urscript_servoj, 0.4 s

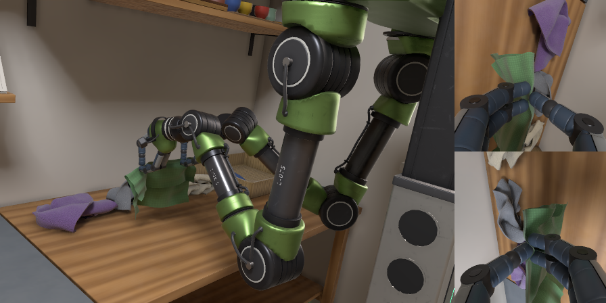R joints -41 10 119 -42 -65 -150, 564 36 212, 58 0 -82, -82 -5 -57, 0, tips 0 -5 144, 12 6 146, -12 6 146. L joints -8 -3 135 -15 -58 -165, 565 184 213, 58 0 -82, 81 12 57, 0, tips 0 7 143, 12 -8 145, -12 -9 145. Torso joints 588. Base. Camera -289 847 533, 63 -74 -23, -73 -67 13
servoj([-0.7110, 0.1719, 2.0849, -0.7315, -1.1362, -2.6115]) # right
rq_move(255) # right
set_thumb([0.000, -0.005, 0.144]) # right
set_index([0.012, 0.006, 0.146]) # right
set_middle([-0.012, 0.006, 0.146]) # right
servoj([-0.1482, -0.0451, 2.3521, -0.2607, -1.0191, -2.8717]) # left
rq_move(255) # left
set_thumb([0.000, 0.007, 0.143]) # left
set_index([0.012, -0.008, 0.145]) # left
set_middle([-0.012, -0.009, 0.145]) # left
set_torso([0.588])
set_base([0.000, 0.000, 0.0000])

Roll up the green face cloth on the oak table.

servoj([-0.7120, 0.1727, 2.0843, -0.7318, -1.1363, -2.6113]) # right
set_thumb([0.000, 0.002, 0.140]) # right
set_index([0.012, 0.000, 0.144]) # right
set_middle([-0.012, 0.001, 0.143]) # right
servoj([-0.1469, -0.0456, 2.3518, -0.2603, -1.0186, -2.8719]) # left
rq_move(254) # left
set_thumb([0.000, 0.003, 0.141]) # left
set_index([0.012, -0.004, 0.144]) # left
set_middle([-0.012, -0.004, 0.143]) # left
